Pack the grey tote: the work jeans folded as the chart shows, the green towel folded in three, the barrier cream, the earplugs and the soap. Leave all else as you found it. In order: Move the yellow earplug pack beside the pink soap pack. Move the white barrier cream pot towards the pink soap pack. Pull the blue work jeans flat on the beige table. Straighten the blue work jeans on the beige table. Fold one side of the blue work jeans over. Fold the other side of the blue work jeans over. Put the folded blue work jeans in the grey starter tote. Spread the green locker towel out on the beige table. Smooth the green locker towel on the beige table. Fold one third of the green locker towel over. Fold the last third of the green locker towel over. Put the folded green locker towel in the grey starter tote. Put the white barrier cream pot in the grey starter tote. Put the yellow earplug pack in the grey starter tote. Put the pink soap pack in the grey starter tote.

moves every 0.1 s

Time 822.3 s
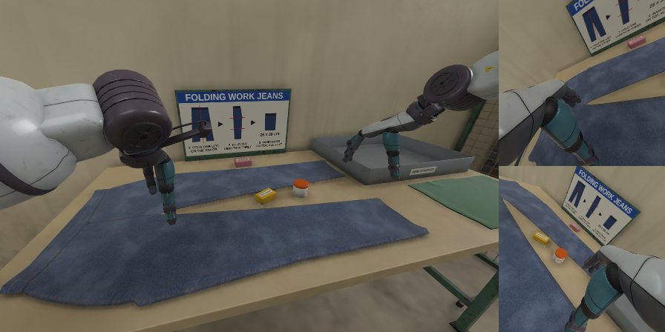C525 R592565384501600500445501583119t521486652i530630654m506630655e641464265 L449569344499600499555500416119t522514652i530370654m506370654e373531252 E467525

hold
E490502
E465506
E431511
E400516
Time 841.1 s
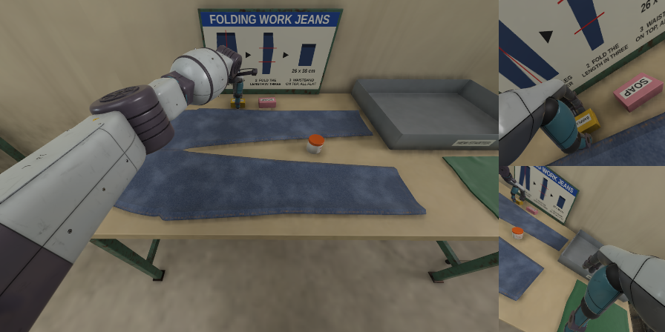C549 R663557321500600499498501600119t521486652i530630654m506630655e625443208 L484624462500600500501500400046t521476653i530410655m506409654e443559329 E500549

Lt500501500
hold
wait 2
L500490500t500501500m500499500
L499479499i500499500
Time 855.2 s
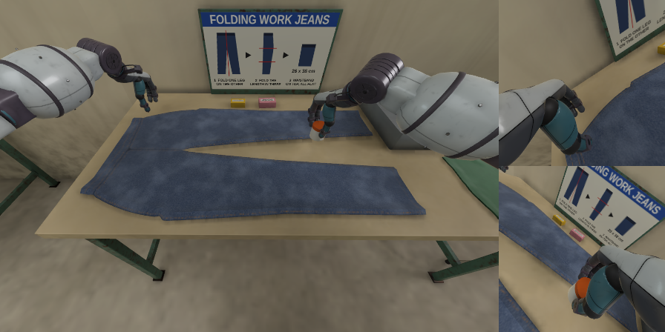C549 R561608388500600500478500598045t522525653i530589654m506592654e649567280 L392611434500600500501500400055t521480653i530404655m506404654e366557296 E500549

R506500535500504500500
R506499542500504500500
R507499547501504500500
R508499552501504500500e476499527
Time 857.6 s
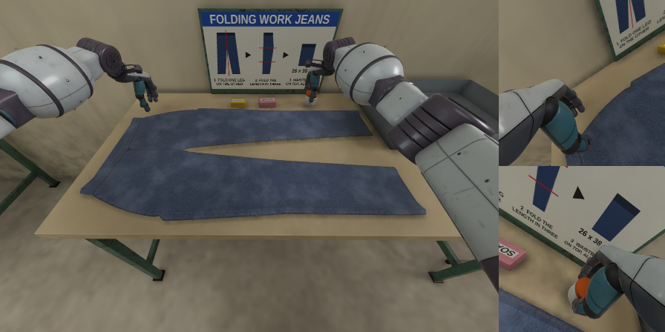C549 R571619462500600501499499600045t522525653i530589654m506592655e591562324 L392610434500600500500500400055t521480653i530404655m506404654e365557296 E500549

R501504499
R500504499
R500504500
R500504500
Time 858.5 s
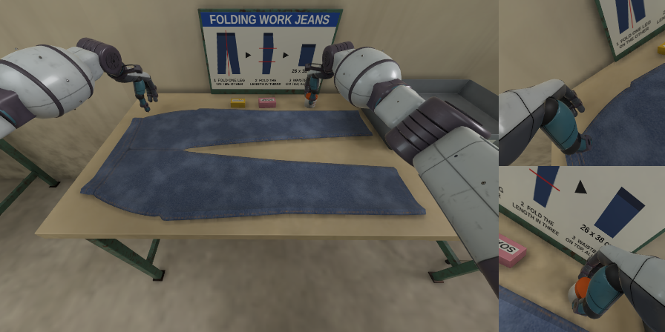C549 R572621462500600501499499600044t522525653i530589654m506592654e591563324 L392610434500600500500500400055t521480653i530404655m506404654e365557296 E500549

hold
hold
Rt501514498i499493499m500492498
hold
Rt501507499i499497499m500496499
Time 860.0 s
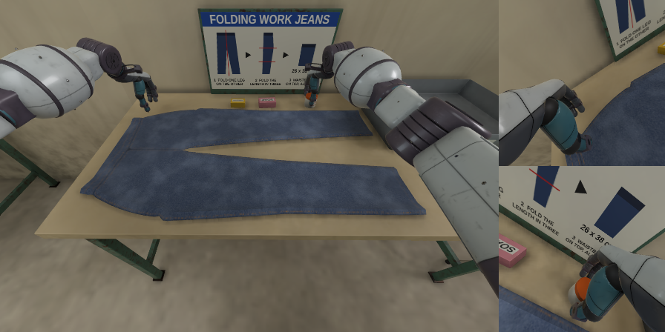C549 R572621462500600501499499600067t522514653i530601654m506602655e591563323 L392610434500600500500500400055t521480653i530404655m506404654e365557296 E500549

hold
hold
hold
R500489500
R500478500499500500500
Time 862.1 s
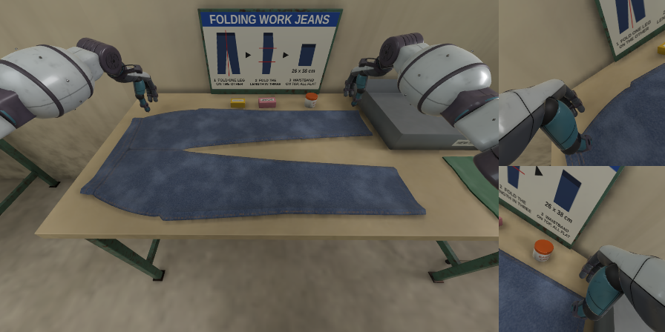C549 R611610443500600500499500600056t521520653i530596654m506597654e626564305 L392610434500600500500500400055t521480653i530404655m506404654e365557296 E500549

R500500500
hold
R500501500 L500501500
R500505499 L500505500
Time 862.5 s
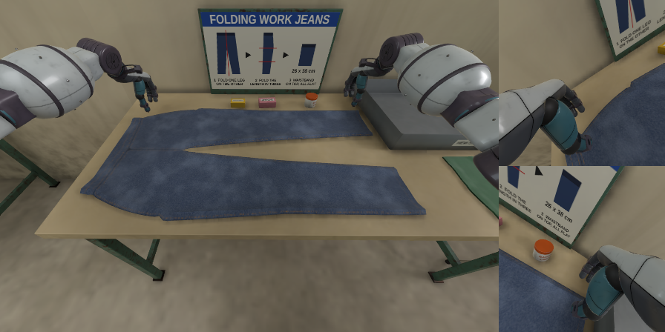C549 R611611443500600499499501600056t521520653i530596654m506597654e626564305 L392611434500600500500500400055t521480653i530404655m506404654e365557296 E500549

R500510499 L500510500
R500516498 L500516500
R500520498e502506496 L500520500
R500522498 L501521500
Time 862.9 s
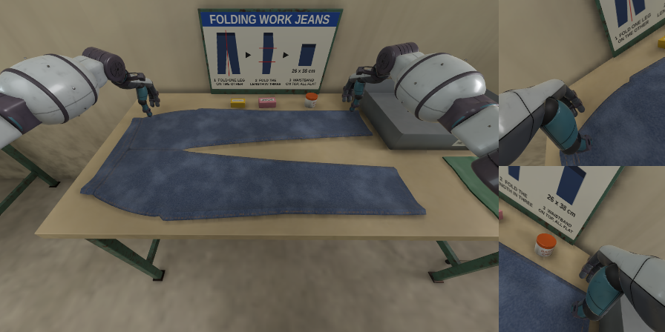C549 R611618442500600499499501600056t521519653i530596654m506597654e626567304 L392618433500600500500500400055t521480653i530404655m506404654e366560296 E500549

R500519498501500500500 L501519500
R499515498 L500516500
R500511498 L499511500
hold
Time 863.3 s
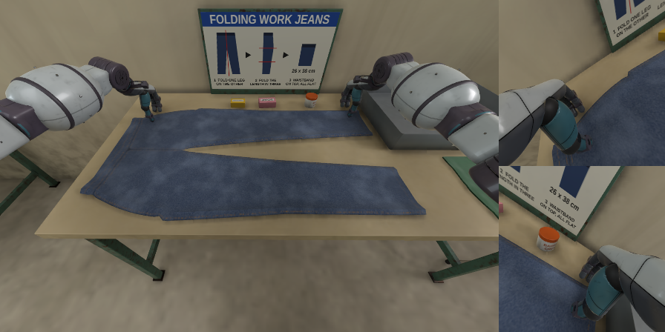C549 R611624441500600500499500600056t521519653i530596654m506597654e627570302 L392623434500600500500500400055t521480653i530404655m506404654e367563296 E500549

hold
hold
hold
L500501500
R500502500 L500502500
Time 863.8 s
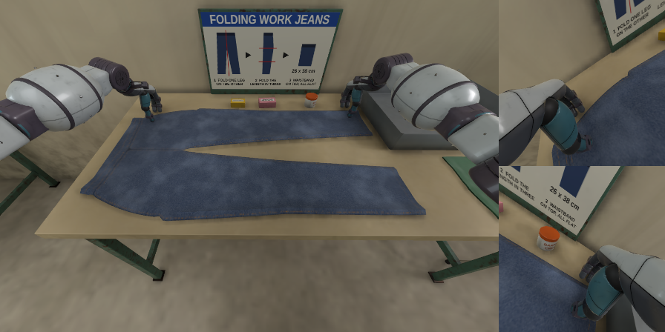C549 R611623441500600500499500600056t521519653i530596654m506597654e627570302 L392624434500600500500500400055t521480653i530404655m506404654e367563296 E500549

R500503500 L500503500
R500504500 L500503500
R500503500 L500504500
R500504500 L500504500
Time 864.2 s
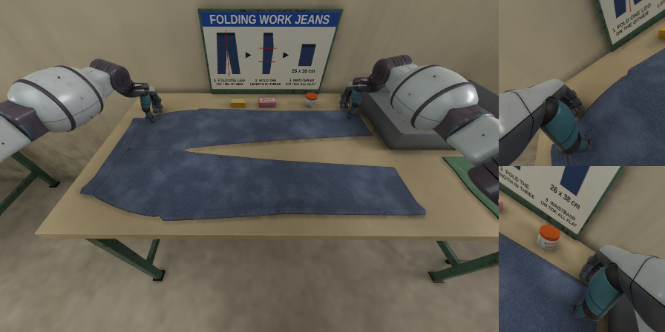C549 R611625441500600500499500600056t521519653i530596654m506597654e627570302 L392625434500600500500500400055t521480653i530404655m506404654e367563296 E500549

R500503500 L500504500
R500504500 L500503500
R500504501 L500504500
R500504501 Lt500501501
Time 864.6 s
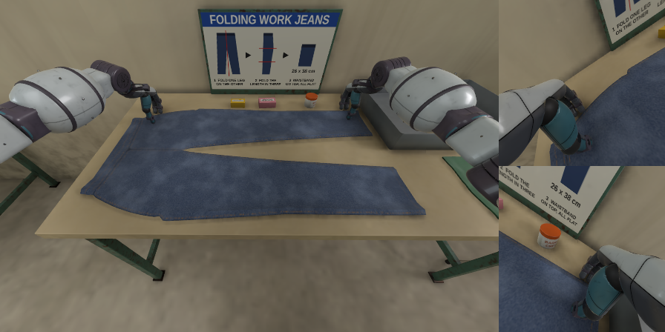C549 R611626441500600500499500600056t521519653i530596654m506597654e626571303 L392625434500600500500500400055t521480653i530404655m506404654e367564296 E500549

R500504501
R500503500
hold
Lt501502500
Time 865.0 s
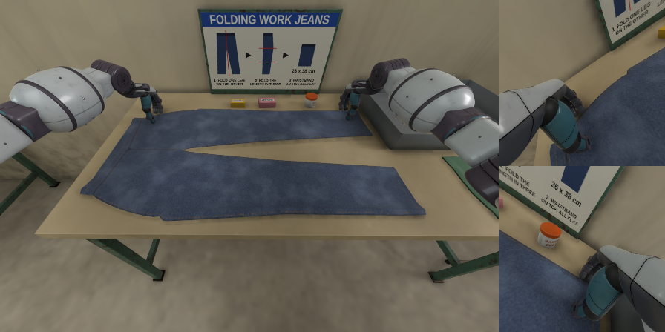C549 R611627441500600500499500600056t521520653i530596654m506597654e626571302 L392625434500600500500500400055t521480653i530404655m506404654e367564296 E500549

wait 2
R500502500
R500503500
R500504501 Lt502502500
R500505501
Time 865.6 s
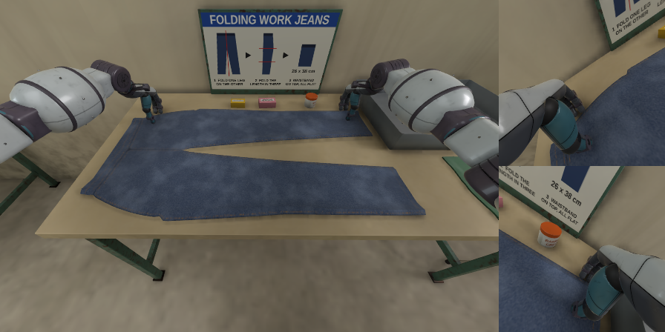C549 R611627441500600500499500600056t521520653i530596654m506597654e626572303 L392625434500600500500500400055t521480653i530404655m506404654e367564296 E500549

Rt500499501
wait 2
Lt501503501
hold
R500505500
Rt500499500
hold
Rt500501500i500499500m500498500 Lt501499500i500502500m500502500
Rt500502500m500499500 L500505500t500497500m500501500
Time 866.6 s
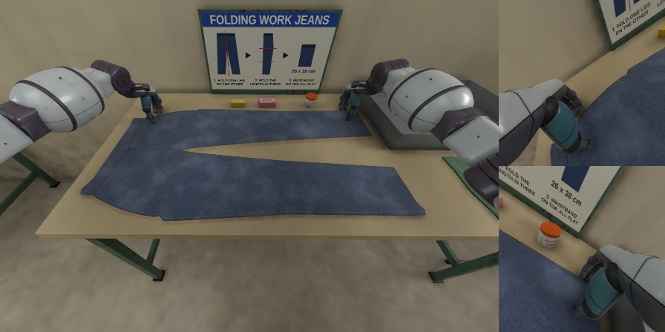C549 R611627441500600500499500600055t521520654i530596654m506596654e626572303 L392625434500600500500500400056t521480654i530404655m506404654e367564296 E500549

Rt501508499i500496500m500498500 Lt500492499i500505499m500503499
Rt500501500i501500500m499500500 Lt500498500i500501500m500501500
Rt501506499i500497500m500498500 Lt501494500i500504500m500502500
Rt500501500i500499500m500499500 Lt501499500i500500501
Ri500499500 Lt501497500i500502500
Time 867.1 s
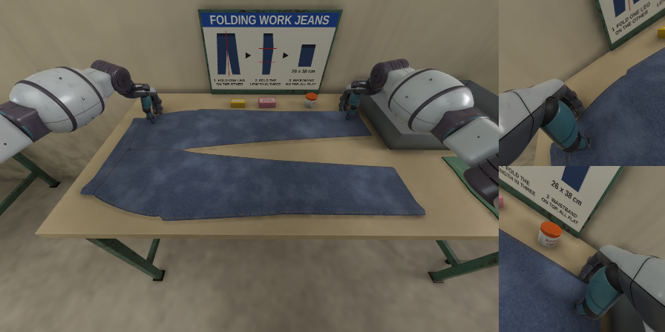C549 R611628441500600500499500600049t521524653i530593654m506594654e626572303 L392625434500600500500500400049t521477653i530408655m506407654e367564296 E500549

Rt501509499i500495499m500497499 Lt501489499i500506499m500503500
R500505501t501517497i500490498m500494499 Lt500498500i500500499m500501500
Rt501518497i500489499m500494499 Li500498500
Rt501515497i500491499m500494499 Li500499500m500501500
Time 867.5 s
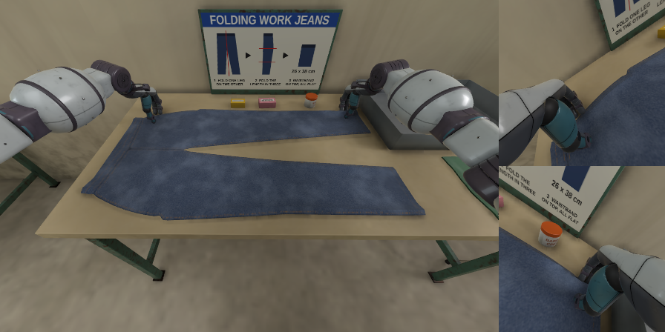C549 R610628441500600500499500600027t523538651i530583653m506588653e626572303 L392625434500600500500500400046t521475653i530409654m506409654e367564296 E500549

R500504502t500508499m500495500 Lt501496499i500502500m500501500
R500504501t499501500i500498500 Lt501490498i500507499m500503499
R500504501t499497502i500501501 L499505501t500499500i500499500m500499500
Rt499496502 Lt500494500i500502500m500502500
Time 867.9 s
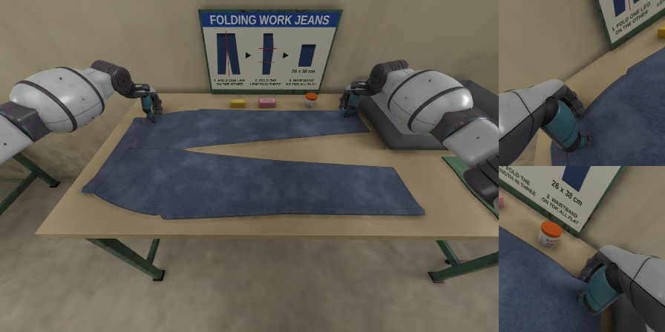C549 R610628441500600500499500600020t523542651i530581653m506584653e626572303 L392626434500600500500500400041t522473653i530412654m506410654e367564296 E500549

R501505501t499495502i500502501 Lt501489499i500504500m500503500
Rm500499501 Lt501483497i500509498m500506499
Rt499493502i500502501m500500501 Lt502477494i500513497m500508498
Rt499490502i500504501m500502501 Lt501485496i500509498m500506499
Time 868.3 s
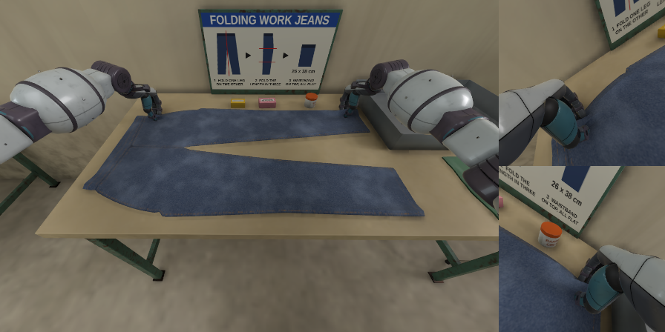C549 R610628441500600500499500600022t523540652i530582654m506584654e626572303 L392626434500600500500500400016t523456650i530423652m506417653e367564296 E500549

Rt499489502i500505501m500503500 Lt500496499i500503500m500503500
Rt499489501 L500503501t499503502i500498501
Rt499489501i500503500 L500504501t499506503i500497502m500500501
R501506500500500500500t499490501i500502500 Lt499506503i500497502
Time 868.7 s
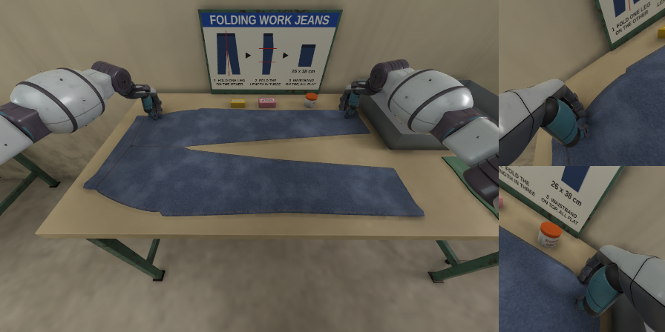C549 R610628442500600500499500600033t522533652i530586655m506587654e626572303 L392626434500600501500501400016t523456650i530422653m506419653e367564296 E500549

R500505500t499491502i500502500 L499505500t499506502
Rt499497501i500498500m500499500
R500506500t500502500i500497499 L499506500t499506501i500498500
R501506500t501511498i500492498m500496499 Lt499508502i500496501m500498501
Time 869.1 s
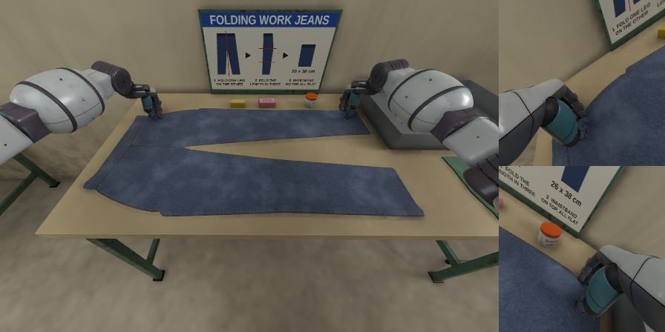C549 R610628441500600500499500600036t521530653i530586655m506586654e625572303 L392626434500600501500501400019t523458651i530421654m506419654e367564296 E500549

Rt502519496i500488497m500494498 L499505500t499510502i500495501m500497501
R500505501 Lt499510502
Rm500496499 Lt499510502i500497500
Rt499501500i500499500m500498500 Lt499510502i500497500
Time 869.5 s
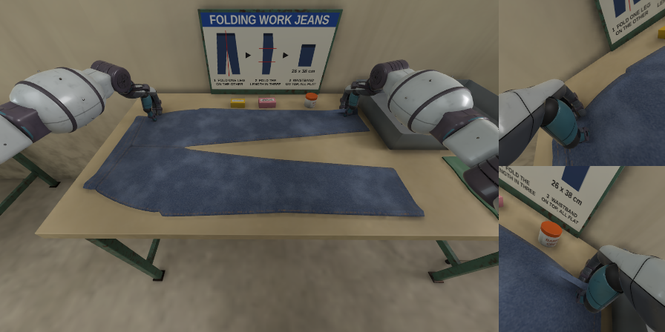C549 R610628441500600500499500600010t523547649i530574652m506580652e626572303 L392625434500600500500500400028t522464652i530416655m506416655e367564296 E500549

R500503501t499496502i500502502m500499501 Lt499510502
R501504501t499494502i500503502m500500501 Lt499510501i500499500
Rt499493502m500500501 L499505500t499509501i500501500
Rt499494502 Lt499503501i500503500m500502500
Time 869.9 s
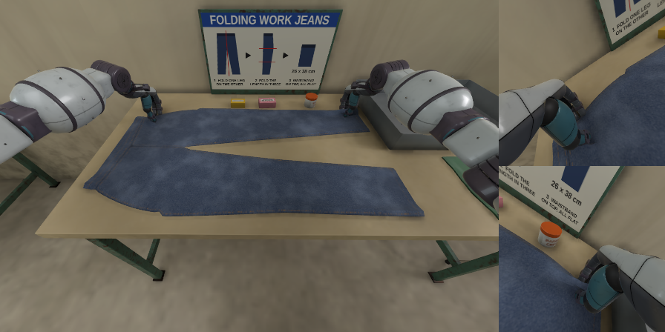C549 R611628441500600500499500600014t523544651i530576653m506580654e626572303 L392625434500600500500500400034t522469653i530415655m506416655e367564296 E500549

Rt499494502i500503501m500500501 Lt500498500
Rt499492502i500504501m500502501 Lt500490498i500506499m500503499
R500506500t499491502i500505501 Lt501483496i500509497m500505498
Rt499491502m500502500 Lt501487497i500507498
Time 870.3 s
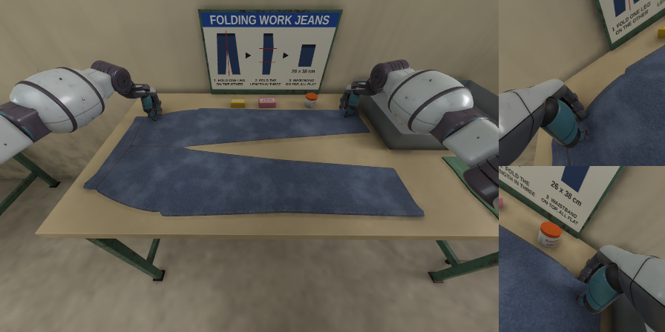C549 R611628441500600500499500600020t522540652i530580654m506581655e626572303 L392626434500600500500500400016t522458651i530423653m506420653e367564296 E500549

R500505500t499491502i500504501 Lt500495499i500503499
Rt499491502 Lt500501501i500499501m500500501
Rt499491502i500501500 L500504501t499503501i500498501
Rt499492502 Lt499504502
Rt499492501
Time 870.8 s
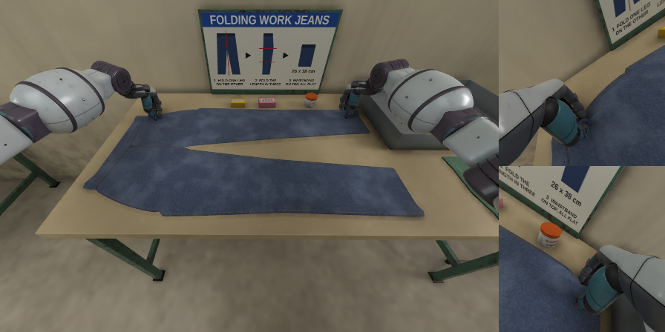C549 R610627441500600500499500600028t521534653i530583655m506582654e626572303 L392626434500600501500501400016t522457652i530422654m506421654e367564296 E500549

R501506500t500498501i500497500m500498500 L500505500t500504501
Rt500504499i500497499m500499499 Lt500505501
R501505500t501511498i500494498m500497499 Lt500506501i500499500
Rt501517496i500491498m500496499 Li500499501m500499501
Rt502518495i500490497m500495498 Lt499504502m500501501
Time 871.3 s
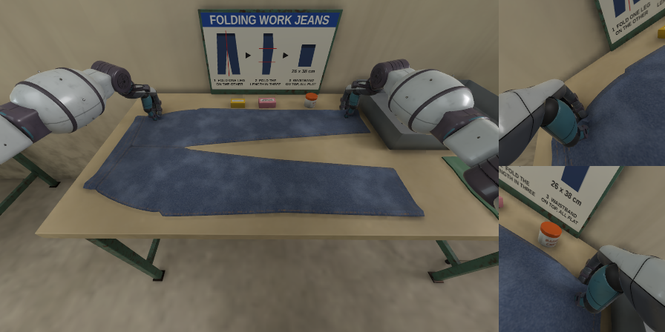C549 R611628441500600500499500600015t522542652i530576653m506579653e626572303 L392626434500600501500501400018t522459652i530421654m506421654e367564296 E500549

R500504501t502521493i500487496m500493498 Lt500504501i500498500m501500500
Rt501514495 Lt500496500i500504499m500503499
R500503501t501508498i500494499m500497500 Lt501489497i500509498m500506498
R500504501t500505498i499495499 L499505500t501488497i500510498m500506498
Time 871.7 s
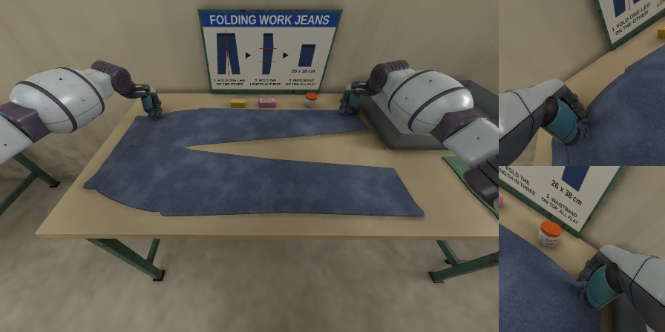C549 R611628441500600500499500600002t523551650i530572652m506574652e626572303 L392626434500600500500500400012t522456652i530424654m506423654e367564296 E500549

Rt500502500i499497500m500500501
Rt499499501i500499500 Lt500497499i500503499m500501500
R500505501t499497501i500500501m500501501 Lt500501501i500499500
Rm500500501 L499505501i499500500
Rt499497501 Lt500498500i500502500m500501500
Rt500499501 Lt500494498i500504499m500502499
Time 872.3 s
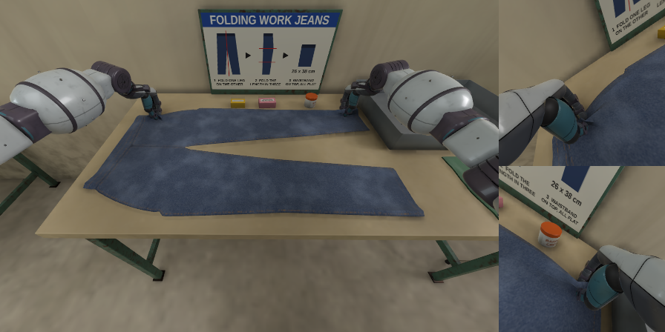C549 R610628441500600501499499600004t522548651i530572653m506574654e626572303 L392626434500600501500501400004t523452651i530428653m506427653e367564296 E500549

Rt500506499i500496499m500497499 Lt501487495i500509497m500505498
R501505500t501514496i500490497m500494498 Lt502482493i499512496m500506498
Rt503523490i500483493m501491496 Lt502478490i499516494m500507497
Rt503524490i499482493m501491497 Lt503478491i499516494m500507498
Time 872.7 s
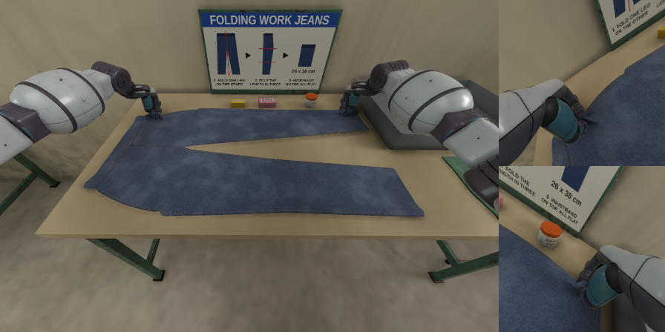C549 R611628441500600500499500600000t523550651i530571654m506571653e626572303 L392626434500600501500501400000t522449650i529429653m506430652e367564296 E500549

R500505501t503525489i499481493m500492497 Lt503477490i500517494
Ri499481492m500493497
Rt503526489i500480492m500493497 Lt503476489i500518493m501507497
Rm501493497 L499506501t503475489i499518493
Rt503527488 Lm501507497
Rm501493497
Li500519492m500508497
hold
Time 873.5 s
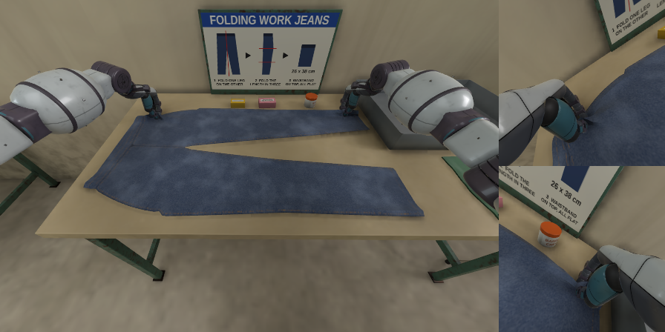C549 R611628441500600501499499600000t524551651i531571654m507568653e626572303 L392626434500600501500501400000t523448651i531430653m506432653e367564296 E500549

Ri498479492 Li499519492
Lt502474489
hold
R500505501t502528488i499479491m500492497
R500504501 L498505500t503474488i499520492m501507497
R500500500 L498500500
R500493499499500500500i498478491m500492496 L498494499
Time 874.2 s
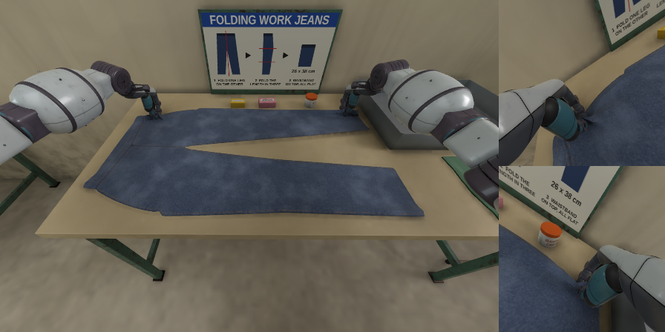C549 R610628441500600500499500600000t523551652i531571654m506567653e626572302 L392625434500600501500501400000t523448651i530429654m506433653e367564296 E500549

R500484496t502529487 L499485498m501508496
R500476494 L499476496499499500500
R500472491m501492496 L499471494
R501472490i501477490 L499472492
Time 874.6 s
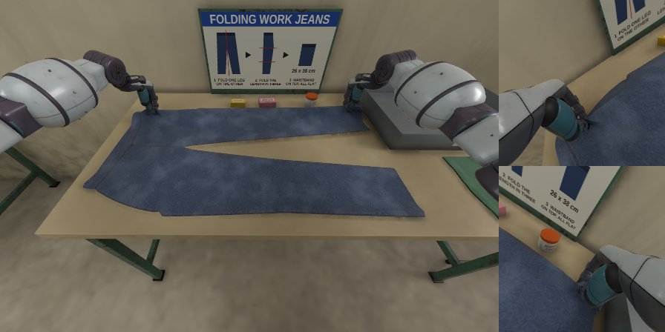C549 R610619439500600500499500600000t522551652i528571655m505567653e629570300 L392617432500600500501500400000t523448651i530430654m506433653e365561294 E500549

R500473489 L499473491
R500473488 L498473490e490486494
R500472485 L499474488
R500472483e515488489 L499474486
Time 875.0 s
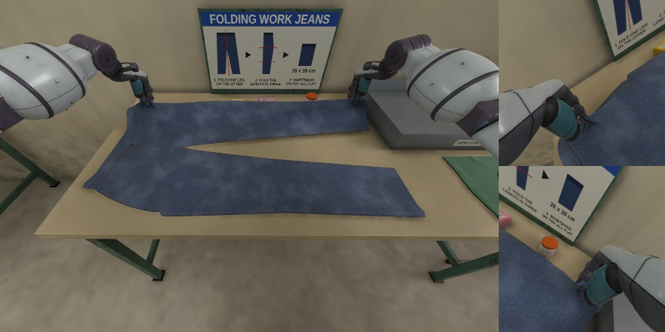C549 R610610434500600500499500600000t523551652i530571655m506567653e635566296 L392607428500600500501500400000t523448651i530430654m506433653e361556291 E500549

R501473480 L499474484
R500474479 L498475483
R500476478 L498478482
R500477478 L499479482
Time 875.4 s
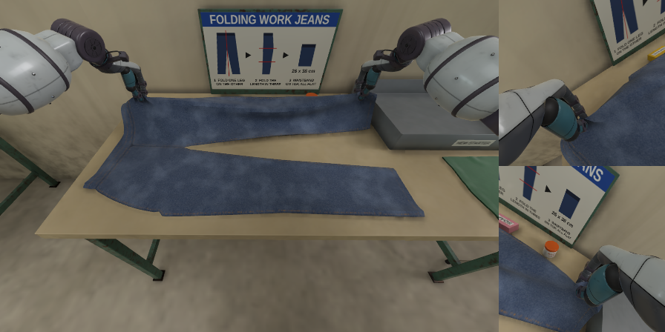C549 R610598425500600500499500600000t523551652i530571655m506567653e641563291 L392597421500600500501500400000t523448651i530430654m506433653e356553286 E500549

R501481477 L498481481
R501484476 L498483480500500500500
R500486476501500501500 L499486479501500500500
R500486475502500501500e518494478 L499487478502500500500
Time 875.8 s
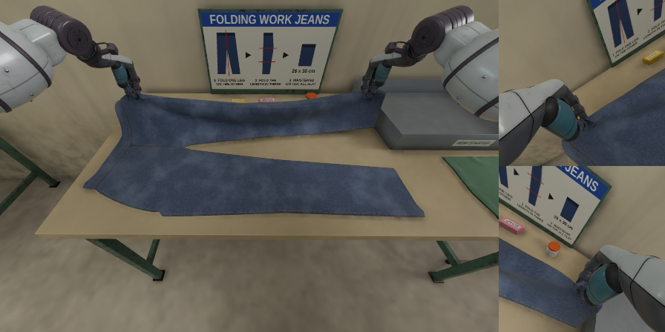C549 R610592417500600501499499600000t523551652i530571655m506567653e648561284 L392590414500600500501500400000t523448651i530430654m506433653e351551280 E500549

R500488473503500500500e520493474 L499488477503500500500e484494478
R500488471503499500500 L498487476504500500500e484492477
R500489470503499501500 L499488475504501500500
R501490470503500501500 L499490474503501500500
